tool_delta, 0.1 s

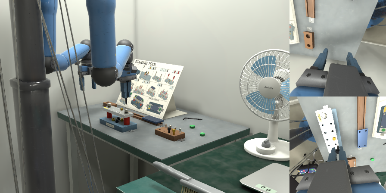R -90 354 1558, 1 100 0, 77 0 64, 12. L -311 369 1812, 0 100 0, -77 0 -64, 63. Base. Camera 511, 0 23 97, 100 0 0

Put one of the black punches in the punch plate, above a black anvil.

R541492501500501500488 L500500500 B500500500
